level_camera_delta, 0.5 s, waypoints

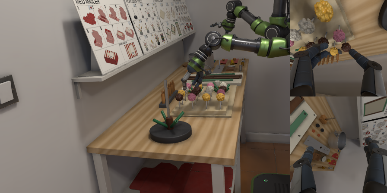R 486 199 1961, -44 52 73, -27 -86 44, 126, tips 0 -75 146, 12 74 147, -12 74 147. L 176 355 1278, -25 91 34, -81 0 -58, 52, tips 0 35 145, 12 -34 146, -12 -34 146. Base. Camera 507, -4 29 96, 99 12 0

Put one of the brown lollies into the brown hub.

R500500500500500500500i500500500m500500500 L527526555500520500501t500501500i500500500m500500500 B500500500
